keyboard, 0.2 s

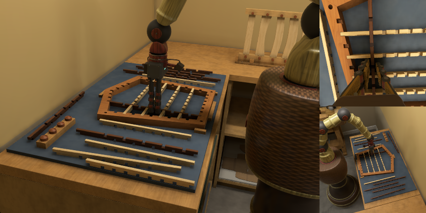R 8 490 1046, 0 100 -1, 27 0 96, 19. Base. Camera 537, 2 42 91, 100 -4 0

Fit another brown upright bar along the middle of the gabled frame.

> r2
